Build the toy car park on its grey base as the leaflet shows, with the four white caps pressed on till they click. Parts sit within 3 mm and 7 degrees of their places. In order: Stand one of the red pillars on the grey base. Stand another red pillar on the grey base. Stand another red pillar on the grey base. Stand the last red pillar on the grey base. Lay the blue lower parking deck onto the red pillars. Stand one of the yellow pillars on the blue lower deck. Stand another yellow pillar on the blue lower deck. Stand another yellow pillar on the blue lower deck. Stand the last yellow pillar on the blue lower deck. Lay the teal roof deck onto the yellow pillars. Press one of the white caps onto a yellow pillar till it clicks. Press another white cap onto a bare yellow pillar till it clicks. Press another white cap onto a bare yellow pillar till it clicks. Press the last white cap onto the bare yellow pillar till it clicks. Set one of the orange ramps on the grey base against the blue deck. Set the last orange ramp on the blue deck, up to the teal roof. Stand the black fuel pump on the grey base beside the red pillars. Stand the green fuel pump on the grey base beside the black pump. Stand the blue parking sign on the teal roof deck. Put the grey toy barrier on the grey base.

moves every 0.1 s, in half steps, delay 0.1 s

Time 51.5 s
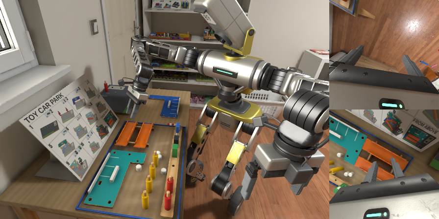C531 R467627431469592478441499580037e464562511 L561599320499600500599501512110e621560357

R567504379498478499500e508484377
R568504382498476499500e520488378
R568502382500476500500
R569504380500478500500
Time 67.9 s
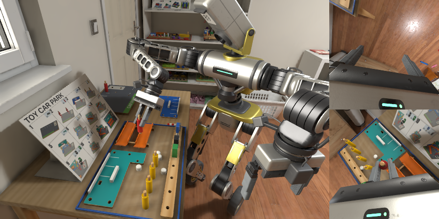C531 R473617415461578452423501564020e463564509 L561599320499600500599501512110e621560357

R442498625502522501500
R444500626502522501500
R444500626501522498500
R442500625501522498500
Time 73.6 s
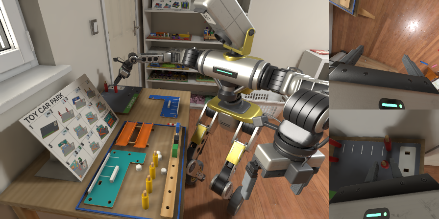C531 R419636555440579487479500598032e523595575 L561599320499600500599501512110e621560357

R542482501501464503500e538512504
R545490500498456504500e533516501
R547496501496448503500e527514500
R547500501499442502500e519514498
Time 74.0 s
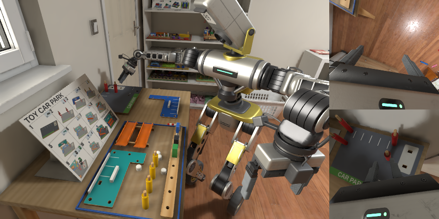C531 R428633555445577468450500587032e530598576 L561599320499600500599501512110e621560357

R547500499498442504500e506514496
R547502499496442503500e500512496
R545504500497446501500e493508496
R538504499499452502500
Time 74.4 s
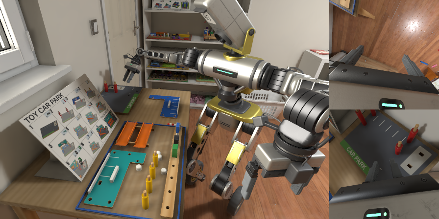C531 R438633555462576447419501559032e530600575 L561599320499600500599501512110e621560357

R537504498499458502500
R536502495497458501500
R537504494497458501500
R538504492497456501500
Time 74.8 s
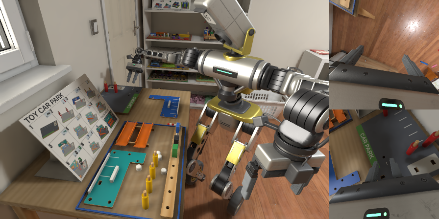C531 R446634554479574436405500531032e528600575 L561599320499600500599501512110e621560357

R540504491498456499500
R541504489498452499500
R542506487497450501500
R545506487497448501500e479468505
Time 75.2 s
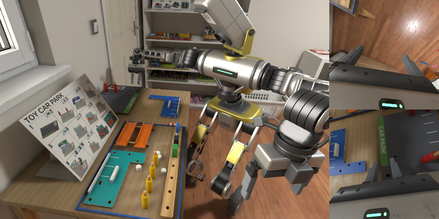C531 R456635551505573432400499492032e524598575 L561599320499600500599501512110e621560357

R546504485496446498500e480446508
R548504484496444498500e474438507
R540504487496450498500e472450502
R521502493498472499500e482470500
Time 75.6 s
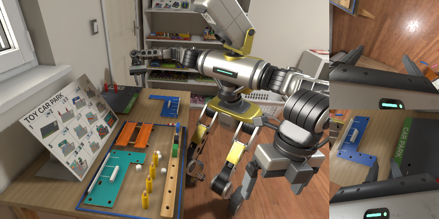C531 R465635547531571436410500456032e519586577 L561599320499600500599501512110e621560357

hold
R500500500
hold
R506502496500492500500
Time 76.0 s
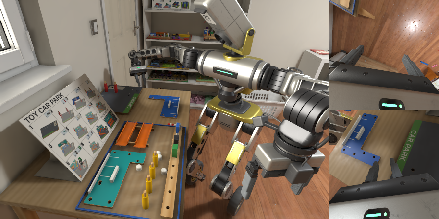C531 R465636547531571437410500456032e519585577 L561599320499600500599501512110e621560357

R524502492500470500500e483468498
R538504486498450499500e465444494
R545504482497442496500e461446489 Le500496500
R545506482497440496500e464462487
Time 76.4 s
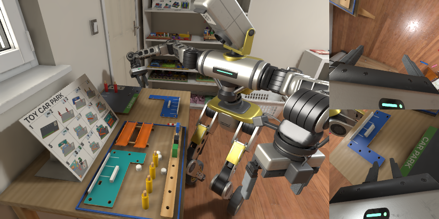C531 R472636545550570449428500431032e513576575 L561599320499600500599501512110e621560357

R544506484497440496500e469472487
R541504485497440496500
R539504484499442497500
R537504485499442497500
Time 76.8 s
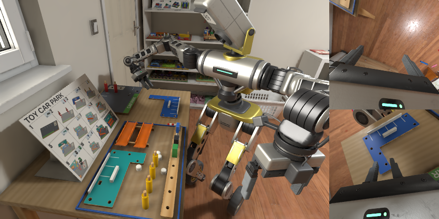C531 R481638541569568474465500406032e507572573 L561599320499600500599501512110e621560357

R537504485500442496500e470484483
R535506484500442496500
R533506483500442496500
R530504484500442496500
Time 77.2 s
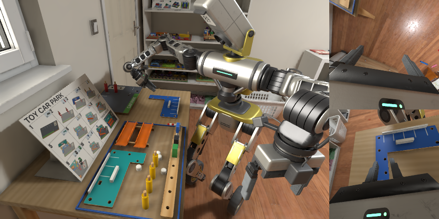C531 R488639537575566506508500400032e501571570 L561599320500600500599500512110e621560357

R530504484502442496500
R529504481502442496500
R528504480502442496500
R525504481502442496500
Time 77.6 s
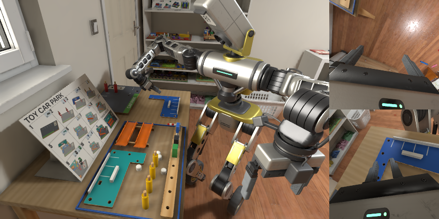C531 R494639533567563538549500413032e494572565 L561599320499600500599501512110e621560357

R525504481502442496500
R523504480502442496500
R522506478504442497500
R523506476504442497500
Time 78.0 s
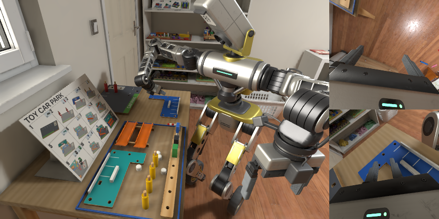C531 R499641529546561565581500442032e485576558 L561599320499600500599501512110e621560357

R525506472503444499500e448530438
R528506467503448499500e444534428
R532506462501456498500e447532409
R532506462503466499500
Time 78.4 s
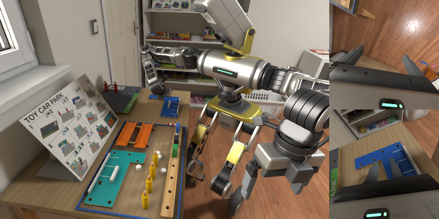C531 R506642521516559579598500480032e473583543 L561599320500600500599500512110e621560357

R529504468503480499500
R522504478501492498500
R511502487
hold
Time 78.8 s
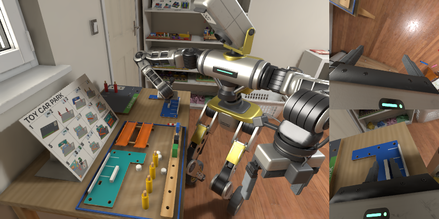C531 R509643517510559580599500487032e468588531 L561599320499600500599501512110e621560357

hold
hold
R499510502
R499520502
R499532502
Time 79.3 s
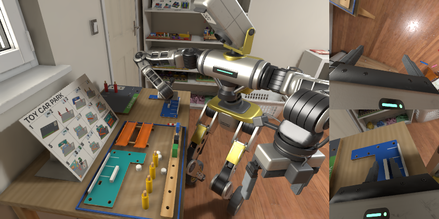C531 R509644517511559580599500486032e468588531 L561599320499600500599501512110e621560357

R500536500
R500532500
R500524500
R500512500
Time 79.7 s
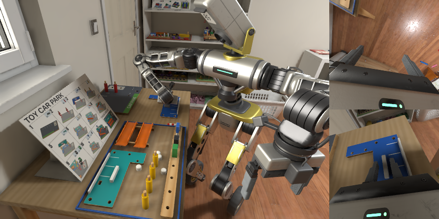C531 R509651517511558580599500486032e468591529 L561599320499600500599501512110e621560357

hold
hold
R500500500500500500468
hold
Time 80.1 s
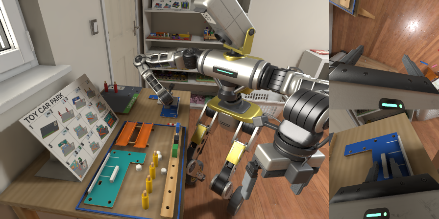C531 R509652517511559580599500486027e468591529 L561599320499600500599501512110e621560357

hold
hold
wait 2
R496488500
R487474498500504500500
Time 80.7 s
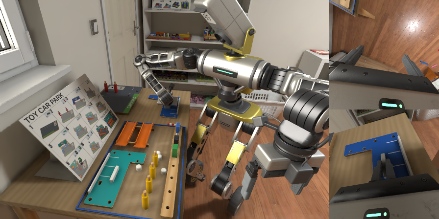C531 R509652517511559580599500486011e468591529 L561599320499600500599501512110e621560357

R470466494500512500500
R452466489500522500500
R444470488500536500500
R445476486502548501500
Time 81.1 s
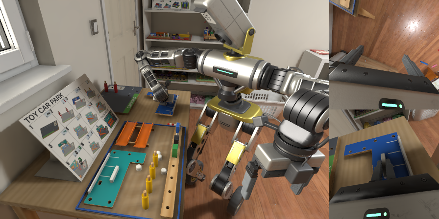C531 R502645515521559578597499474011e470585538 L561599320499600500599501512110e621560357

R447480485502554501500
R451482487500556500500
R451482487500556500500
R450484488500558500500
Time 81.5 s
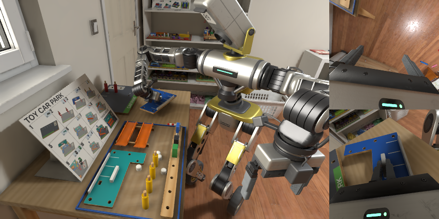C531 R491641513550559563579499438011e474581545 L561599320499600500599501512110e621560357

R451484491502558501500
R450482493502556501500
R449482495500556500500
R446482496499558502500
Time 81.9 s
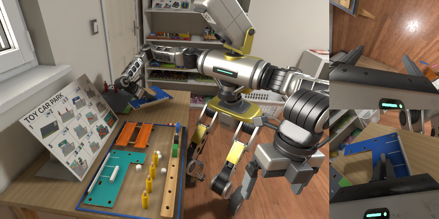C531 R480637511572559537546500411011e476579548 L561599320499600500599501512110e621560357

R447482498500558500500
R445482499500556500500
R444484501502556501500
R444484501502558501500
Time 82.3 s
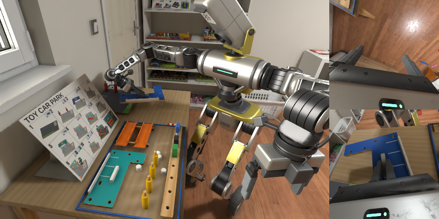C531 R468633511581559503504499400011e478578551 L561599320499600500599501512110e621560357

R445482504500558500500
R442482505500556500500
R441482506500556500500
R441484506500558500500
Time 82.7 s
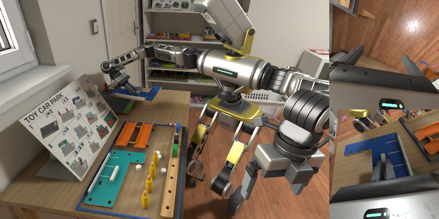C531 R455630512575559469462500407011e480577553 L561599320499600500599501512110e621560357

R440482508500558500500
R438482512500558500500e509500513
R437482511500556500500e511502514
R436482513500558500500e514502516 Le500500500
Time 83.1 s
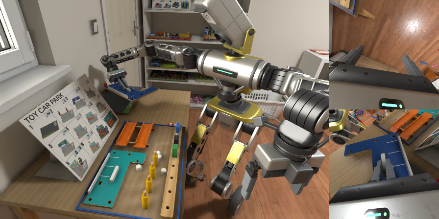C531 R442626514555559441427500432011e482577556 L561599320499600500599501512110e621560357

R436482513500558500500
R435484514499558502500
R434486516502556501500
R433486518500556500500
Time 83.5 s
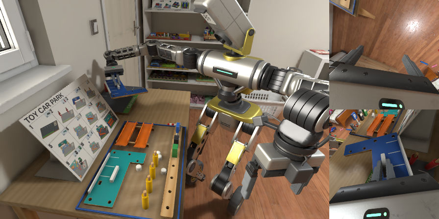C531 R428623518525559423405500469011e486576559 L561599320499600500599501512110e621560357

R432488520500554500500
R433494522500548500500
R438504521500534500500
R446516518500522500500
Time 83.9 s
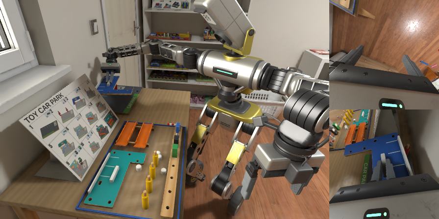C531 R414621522496559420400500506011e487576560 L561599320499600500599501512110e621560357

R463524511499514502500
R484526505
R496518503
hold
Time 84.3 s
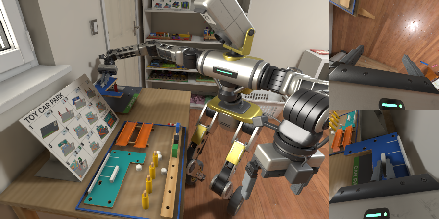C531 R408626525488559420401500514011e483577557 L561599320499600500599501512110e621560357

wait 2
R500498500500500500500
hold
R503502499
R503506499498500499500
